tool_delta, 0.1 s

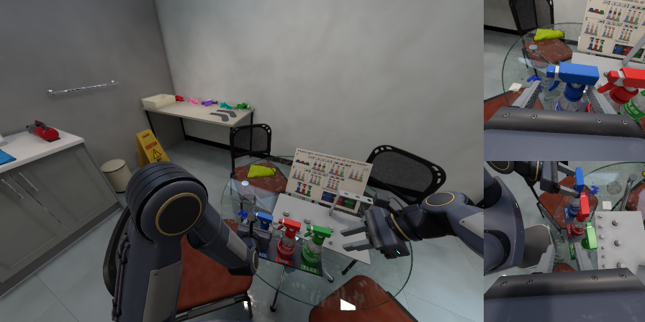R 303 454 251, -55 81 20, 34 0 94, 35. L 68 579 386, 30 48 82, 94 -2 -33, 86. Base. Camera 759, 0 57 82, 100 0 0

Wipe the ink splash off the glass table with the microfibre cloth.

R500500500500500500500 L505471469495500489500 B500500500
